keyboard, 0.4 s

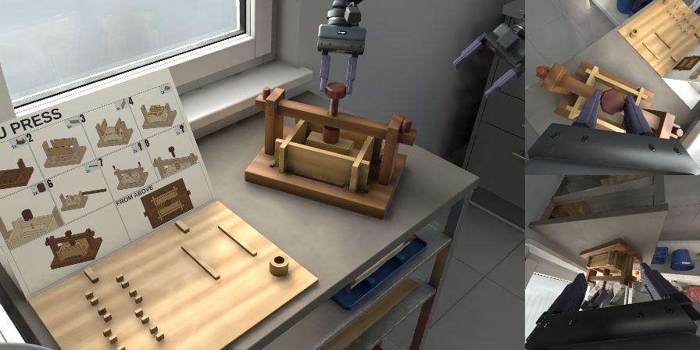R 491 557 1122, -71 66 -22, 52 29 -80, 94. L 162 533 1019, -9 85 -53, -99 0 16, 42. Base. Camera 756, 1 60 80, 100 -2 0

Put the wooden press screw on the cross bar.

L> f5 x10
